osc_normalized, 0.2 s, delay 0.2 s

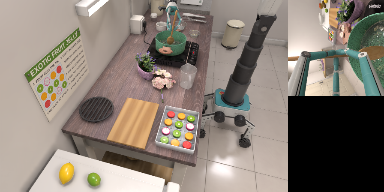R 571 249 225, -17 90 -40, -43 -44 -79, 5, tips 0 -6 198, 5 1 198, -14 8 200. Base. Camera 412 1464 808, 20 -69 -69, -96 -27 0

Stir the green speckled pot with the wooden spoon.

[-0.012, -0.258, 0.107, -0.091, -0.113, 0.133, 1.00, 0.000, -0.006, 0.006, 0.000, 0.000, 0.000, 0.011, 0.004, -0.006, 0.000, 0.000, 0.000]
